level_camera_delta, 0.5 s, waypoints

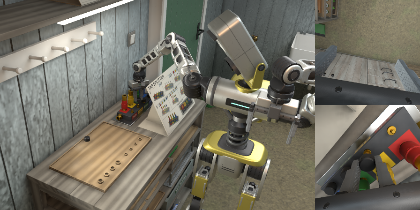R -60 934 1643, 0 100 0, -85 0 -52, 28. L 367 546 788, 0 100 0, 90 0 -44, 110. Base. Camera 1857, 3 51 86, 100 -6 0

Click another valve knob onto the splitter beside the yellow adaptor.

R500522500500500500488 L500500500 B500500500
